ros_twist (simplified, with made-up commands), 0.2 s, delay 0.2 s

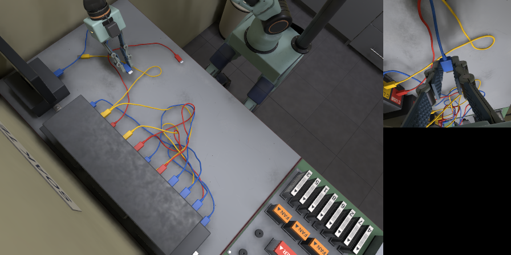R 568 -222 912, 2 45 -89, -100 5 0, 19. Base. Camera 851 229 1786, -31 -15 -94, -69 71 12

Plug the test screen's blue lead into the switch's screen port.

twist: {linear: {x: 0.089, y: 0.055, z: 0.061}, angular: {x: 0.01, y: 0.02, z: -1.07}}
gripper: {position: 0.000}
cmd_vel: {linear: {x: 0.000, y: 0.000}, angular: {z: 0.00}}
